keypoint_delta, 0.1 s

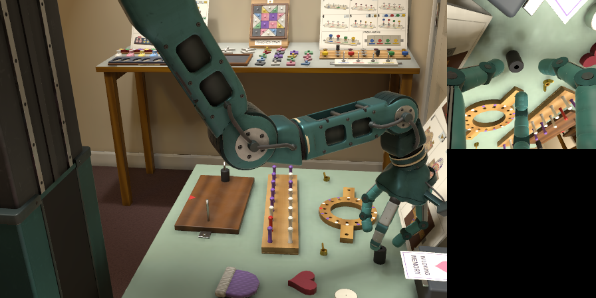R 267 538 807, -29 96 2, -96 -29 2, 49, tips 0 -33 152, 28 16 153, -28 16 153. Base. Camera 595, -2 40 92, 100 5 0

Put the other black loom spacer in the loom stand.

R500499500494498500503500500t500501500i500500500m500500499 B500500500
